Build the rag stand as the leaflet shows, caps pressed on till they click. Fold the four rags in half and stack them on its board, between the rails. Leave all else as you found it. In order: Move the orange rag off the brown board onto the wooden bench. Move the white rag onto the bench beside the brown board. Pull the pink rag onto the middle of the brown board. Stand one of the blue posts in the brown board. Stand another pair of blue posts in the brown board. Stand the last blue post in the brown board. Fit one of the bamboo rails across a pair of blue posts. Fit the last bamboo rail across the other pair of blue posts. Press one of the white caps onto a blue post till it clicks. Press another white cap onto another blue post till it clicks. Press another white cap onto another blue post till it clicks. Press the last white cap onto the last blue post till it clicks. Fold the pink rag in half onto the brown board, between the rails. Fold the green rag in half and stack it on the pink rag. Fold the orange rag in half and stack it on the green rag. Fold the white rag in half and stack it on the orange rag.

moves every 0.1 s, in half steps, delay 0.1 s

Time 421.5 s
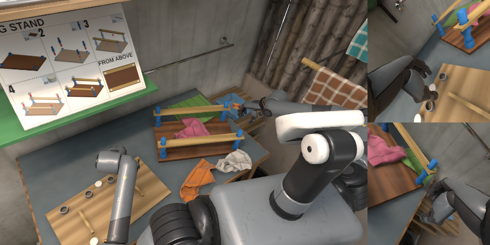C545 R596714472500600500438500578046t517516623i526578624m506578624r485578621e657630385 L449715395499600506513506401050t517486624i527420625m506420625r484420621e466692283

L484524507
L492512501
L498504500
hold
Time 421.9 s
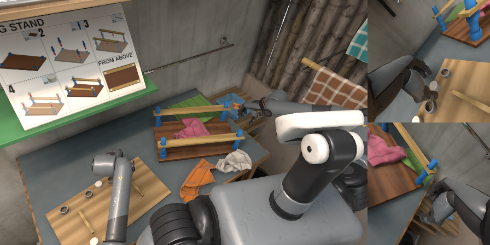C545 R596714472500600500438500578046t517516623i526578624m506578624r485578621e657630385 L445721397499600507513507401050t517486624i527420625m506420625r484420621e466693284

hold
L500500500
L500504500
L500508500
L500510500
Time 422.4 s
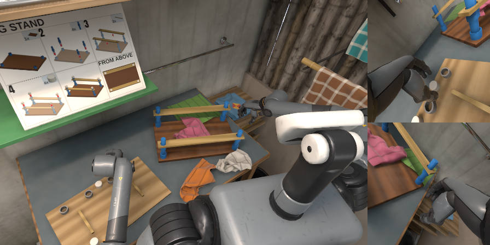C545 R596714472500600500438500578046t517516623i526578624m506578624r485578621e657630385 L445722397499600507513507401050t517486624i527420625m506420625r484420621e467693284

L500512500
L500512500
L500512500
L500510502
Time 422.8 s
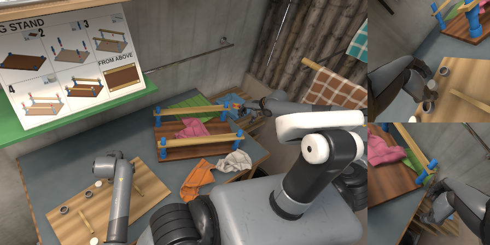C545 R596714472500600500438500578046t517516623i526578624m506578624r485578621e657630385 L445724397499600507513507401050t517486624i527420625m506420625r484420621e467693284

L500510502500498500500
L500510500
L502510500
L500508500
